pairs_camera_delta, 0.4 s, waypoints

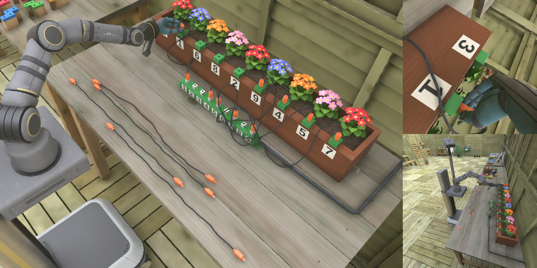R -81 -410 1410, 95 7 31, -13 -81 57, 9, tips 9 27 104, 17 48 106, 5 50 106. Base. Camera 1035, 0 -61 -79

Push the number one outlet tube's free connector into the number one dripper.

position x=+0 y=-1 z=-1 rotation rx=+0.0 ry=+0.0 rz=-0.1 grip=+13 thumb thumb_x=+1 thumb_y=-8 thumb_z=+0 index index_x=+0 index_y=+10 index_z=+0 middle middle_x=+0 middle_y=+9 middle_z=+0 | base forward=+0 left=+0 turn_left=+0.0
